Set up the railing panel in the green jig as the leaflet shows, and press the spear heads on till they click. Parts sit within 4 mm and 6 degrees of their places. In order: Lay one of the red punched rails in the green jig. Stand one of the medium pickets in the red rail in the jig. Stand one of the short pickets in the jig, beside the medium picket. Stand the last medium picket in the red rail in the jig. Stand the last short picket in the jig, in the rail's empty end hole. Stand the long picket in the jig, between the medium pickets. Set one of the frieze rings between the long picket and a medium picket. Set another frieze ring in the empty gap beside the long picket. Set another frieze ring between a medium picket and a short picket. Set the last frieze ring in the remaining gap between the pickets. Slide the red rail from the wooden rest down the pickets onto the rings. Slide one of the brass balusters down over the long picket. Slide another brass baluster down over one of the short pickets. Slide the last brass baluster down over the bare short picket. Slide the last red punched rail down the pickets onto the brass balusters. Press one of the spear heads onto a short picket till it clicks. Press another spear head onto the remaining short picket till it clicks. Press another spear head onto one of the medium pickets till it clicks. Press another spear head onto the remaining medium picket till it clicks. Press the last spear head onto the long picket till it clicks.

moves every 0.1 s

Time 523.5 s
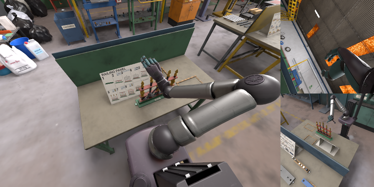C555 R509601379461492592451417473039t515520624i523574626m506574625r490541566l478539560e595566300 E482555

R530549468515497467500
R532553470511498467500
R532556472508498467500
R530558476505498467500e496490487
R528561478502498468500
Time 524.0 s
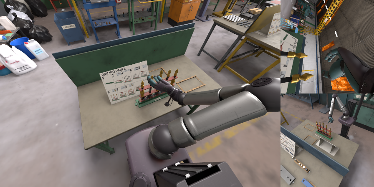C555 R520621368455495589423450459039t515520624i523574626m506574625r490541566l478539560e594561292 E482555

R525562481500498469500
R522564482499498471500
R517564484498498472500
R512566486497498474500e504510512
R506566489497498475500e507516516
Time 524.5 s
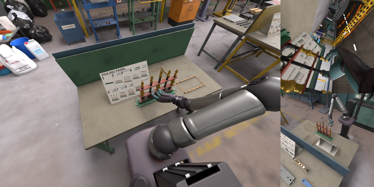C555 R530649360455515588411487456039t515520624i523574626m506574625r490541566l478539560e594562294 E482555

R500567490497498477500e510523519
R492566492497498480500e512530523
R486564494498498482500e515538523
R481556499499499486500
R479547504500499489500
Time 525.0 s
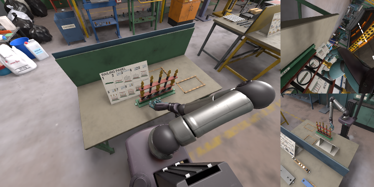C555 R527680356460531586413515454039t515520624i523574626m506574625r490541566l478539560e600576303 E482555

R479535509500500492500
R481525513500500494500
R484514515
R489507515
R492501512
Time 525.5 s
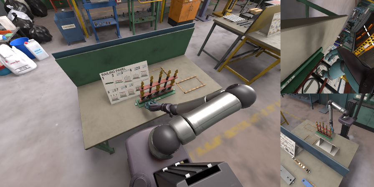C555 R520691362462534586414522454039t515520624i523574626m506574625r490541566l478539560e602589310 E482555

R496500508
hold
R499500501
hold
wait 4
R499499501
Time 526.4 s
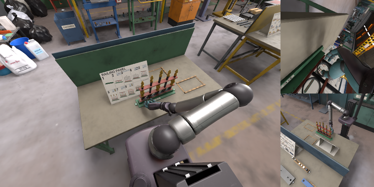C555 R519691364463534586414522454039t515520624i523574626m506574625r490541566l478539560e602589311 E482555

R498499504
R496499508500499500500
R495499510
R495499511
R496499509500499500500
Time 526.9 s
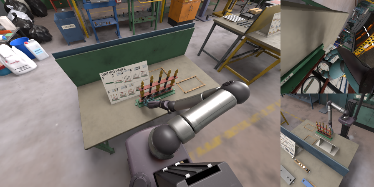C555 R518691367462534586414522453039t515520624i523574626m506574625r490541566l478539560e600589314 E482555

R497499507
R498499505
R498500504
R498500503
R498500503
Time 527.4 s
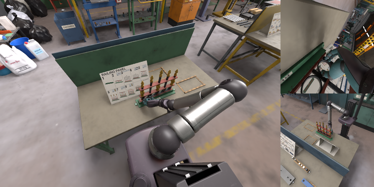C555 R517691370461534586415522452039t515520624i523574626m506574625r490541566l478539560e599589316 E482555

R498500503
R498500503
Rt500499500
hold
Rm501500500
hold
Rt501499500
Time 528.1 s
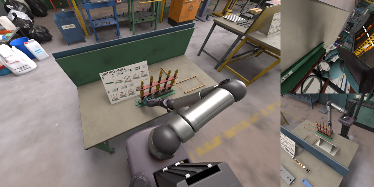C555 R516691371461534586415522453039t515520624i523574626m507573625r490541566l478539560e598589317 E482555

hold
hold
Rm499500500
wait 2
R501499496e503501495
R504498490t500499501
R510497480
R516495470t499500500
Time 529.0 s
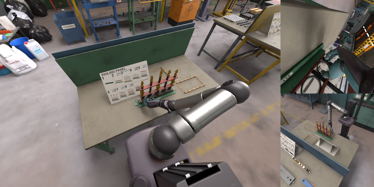C555 R518690367461534586415522453040t515519625i523574626m506573625r490541566l478539560e600588314 E482555

R525490463
R532484460
R539478460t500501500e497460466
R541475463e492458466
R535478470
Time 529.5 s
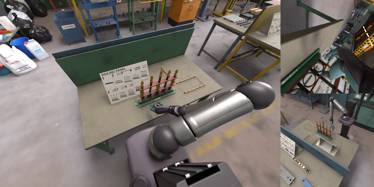C555 R533683351461534586415522453039t515520625i523574626m506573625r490541566l478539560e600575302 E482555

R525484478
R513491488
R506496495
hold
hold
hold
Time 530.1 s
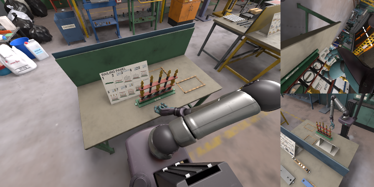C555 R538679347461534586415522453039t515520625i523574626m506573625r490541566l478539560e597568297 E482555

hold
hold
R499500500
R499501501
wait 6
R500496501499500501500
R501491503497500502500
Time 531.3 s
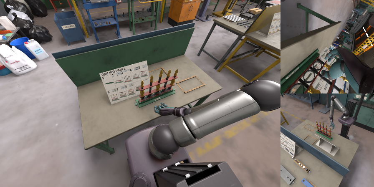C555 R538679347461534586415522453039t515520625i523574626m506573625r490541566l478539560e597568297 E482555

R503482507494501504500
R503473510490502506500
R503461515484504509500
R502452518479506510500e458455501
R500443522474509510500e447450497
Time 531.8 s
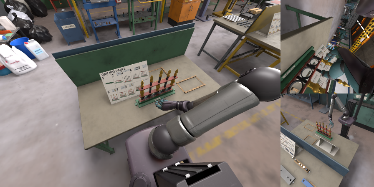C555 R539667352461545580412505454039t515520625i523574626m506573625r490541566l478539560e586556299 E482555

R497437523471511509500e440449492
R491435524469513506500e432451487
R485435523468515504500
R479437523468517502500
R475439522468519500500
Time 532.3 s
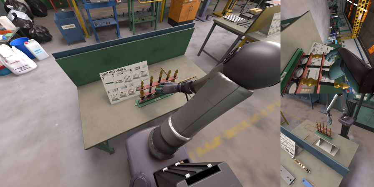C555 R536642361469575559405480476039t515520625i523574626m506573625r490541566l478539560e558536293 E482555

R471444521469521499500
R467449520470523498500
R463457519471525497500
R460466518473527496500
R458480517475528496500
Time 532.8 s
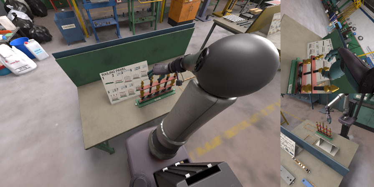C555 R523622369488595527403482517039t515520625i523574626m506573625r490541566l478539560e537529283 E482555

R459492515478528496500
R462504513482526497500
R467513510486522497500
R474518507491517497500
R481519504494512498500
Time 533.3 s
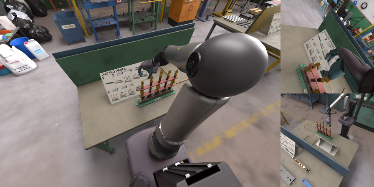C555 R509623373498600504414496551039t515520625i523574626m506573625r490541566l478539560e534529284 E482555

R489516501497508498500
R495511500
R499506499
hold
hold
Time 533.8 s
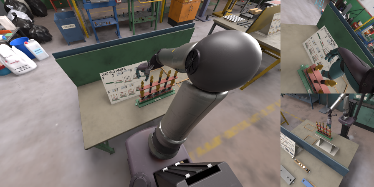C555 R505629374500600500419500559039t515520625i523574626m506573625r490541566l478539560e534529287 E482555

hold
hold
hold
R502499499
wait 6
R501504498
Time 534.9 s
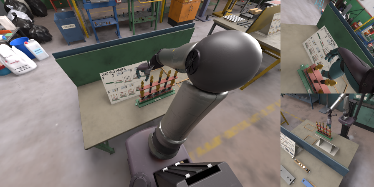C555 R505629374500600500419500559039t515520625i523574626m506573625r490541566l478539560e534529287 E482555

R501510498
R501520498
R501527499e513505519
R500531499e515506521
R502529498500500501500
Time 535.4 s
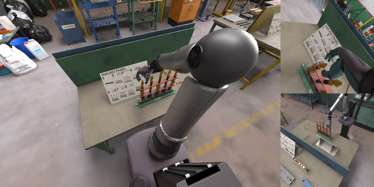C555 R505636373500600500419500559039t515520625i523574626m506573625r490541566l478539560e538530292 E482555

R503523497
R505516495
R507509495
R507504493
R507501494
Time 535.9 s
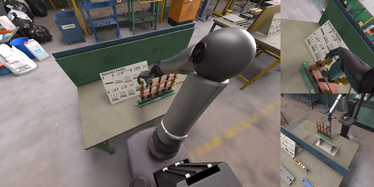C555 R507644372500600500419500559039t515520625i523574626m506573625r490541566l478539560e541532296 E482555

R506499495
R504500495
R503500495
hold
hold
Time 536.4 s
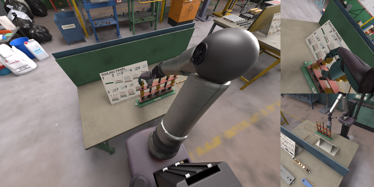C555 R509644370500600500419499559039t515520625i523574626m506574625r490541566l478539560e541531294 E482555

R501500498
Rm501499500
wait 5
R499499500
R497497501m500498501
R495491503
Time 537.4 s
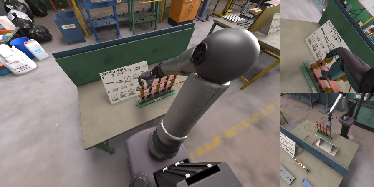C555 R508644370500600500419499559039t515520625i523574626m507574626r490541566l478539560e540531294 E482555

R494484504m500499500
R495474504
R497466503m500501500
R504460500500499499500m500501500
R514457496
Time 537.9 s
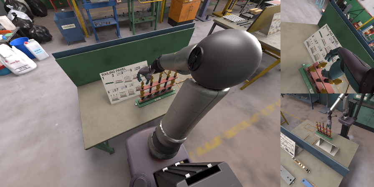C555 R507633372500600500419500558039t515520625i523574626m507574626r490541566l478539560e536529288 E482555

R527461490
R538469486500499499500
R549482480
R556493478499500500500
R561506476
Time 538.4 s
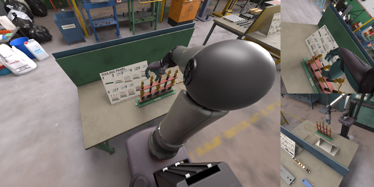C555 R523622366501600501418501558039t515520625i523574626m507574626r490541566l478539560e531528277 E482555

R562515477499501501500
R563522480
R564524484
R563524491e532506522
R561522497500500500500
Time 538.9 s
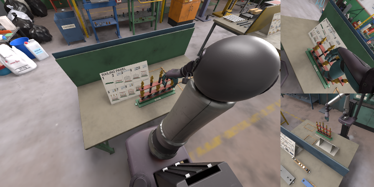C555 R550630358500600500419500558039t515520625i523574626m507574626r490541566l478539560e537529283 E482555

R553517501
R545512503
R532507504
R521504503
hold
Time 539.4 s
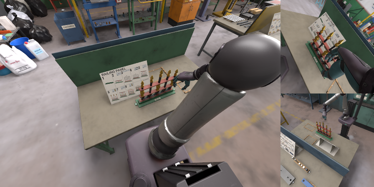C555 R567635359500600500419500558039t515520625i523574626m507574626r490541566l478539560e549532290 E482555

R504500500
hold
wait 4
R498500500
hold
hold
